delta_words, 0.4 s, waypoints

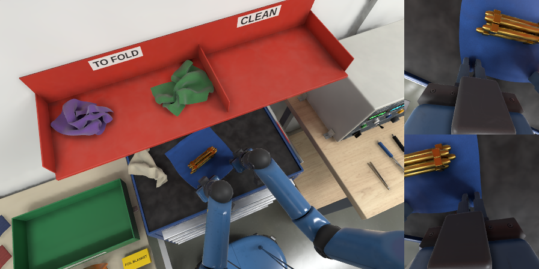R 116 972 353, -26 91 31, 76 0 65, 14. L -17 972 245, -27 91 31, 76 0 66, 14. Base. Camera 991, -2 90 44, 100 2 0

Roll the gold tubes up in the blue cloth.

R left 2 down 5 near 1 tipaway 0 close 4 L right 1 down 4 away 3 tipaway 0 close 4
